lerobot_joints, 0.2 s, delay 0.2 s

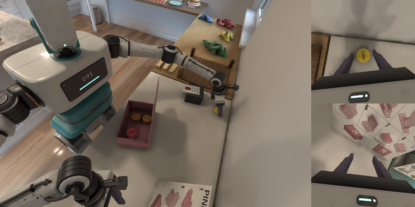R joints 81 58 -71 116 70 -94 28, 500 -281 146, 37 -9 -93, 40 -89 24, 76. L joints 79 42 -82 46 73 -63 27, 688 469 32, 38 14 -91, 35 -94 0, 76. Torso joints 360. Base. Camera 574 -252 740, -28 58 -77, 85 51 8
{"right_j1.pos": 81.0, "right_j2.pos": 58.0, "right_j3.pos": -71.1, "right_j4.pos": 115.9, "right_j5.pos": 69.6, "right_j6.pos": -94.2, "right_j7.pos": 27.9, "right_grip.pos": 60, "left_j1.pos": 78.6, "left_j2.pos": 41.7, "left_j3.pos": -81.7, "left_j4.pos": 45.7, "left_j5.pos": 73.0, "left_j6.pos": -62.8, "left_j7.pos": 27.2, "left_grip.pos": 59, "t1.pos": 359.9, "forward.pos": 0.0, "left.pos": 0.0, "turn_left.pos": 0.0}

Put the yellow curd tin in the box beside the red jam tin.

{"right_j1.pos": 81.0, "right_j2.pos": 58.0, "right_j3.pos": -71.1, "right_j4.pos": 115.9, "right_j5.pos": 69.6, "right_j6.pos": -94.2, "right_j7.pos": 27.9, "right_grip.pos": 60, "left_j1.pos": 77.6, "left_j2.pos": 41.3, "left_j3.pos": -81.6, "left_j4.pos": 45.0, "left_j5.pos": 72.8, "left_j6.pos": -61.8, "left_j7.pos": 27.1, "left_grip.pos": 59, "t1.pos": 359.9, "forward.pos": 0.1, "left.pos": 0.0, "turn_left.pos": 0.0}
